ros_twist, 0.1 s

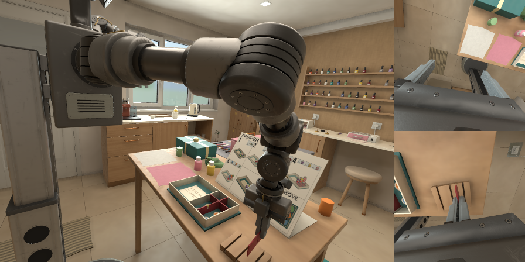R 399 -563 89, 0 0 -100, 16 -99 0, 2. L 427 428 468, 0 0 -100, 0 -100 0, 110. Base. Camera -28 -772 466, 60 76 -22, 79 -60 8

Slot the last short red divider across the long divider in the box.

right_twist: {linear: {x: -0.003, y: 0.102, z: 0.001}, angular: {x: 0.00, y: -0.01, z: 0.64}}
right_gripper: {position: 0.000}
left_twist: {linear: {x: 0.000, y: 0.000, z: 0.000}, angular: {x: 0.00, y: 0.00, z: 0.00}}
left_gripper: {position: 0.110}
cmd_vel: {linear: {x: 0.000, y: 0.000}, angular: {z: 0.00}}
